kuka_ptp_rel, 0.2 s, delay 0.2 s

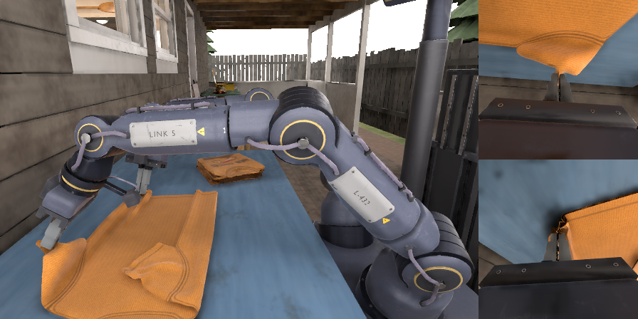R joints 0 49 9 46 -11 74 -69, 671 -174 38, 20 28 -94, -95 29 -11, 2. L joints -13 47 -5 50 -23 54 14, 733 165 83, 55 0 -83, 0 100 0, 3. Torso joints 284. Base. Camera 409 644 363, -3 -96 -28, -100 4 -2

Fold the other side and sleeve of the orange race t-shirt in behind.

R: PTP_REL {A1 -0.18, A2 -2.20, A3 0.21, A4 3.47, A5 -1.07, A6 -2.30, A7 -1.93}
R: GRIP(1.3)
L: PTP_REL {A1 -1.34, A2 -3.59, A3 -0.33, A4 3.35, A5 -0.44, A6 0.63, A7 0.78}
L: GRIP(0.7)
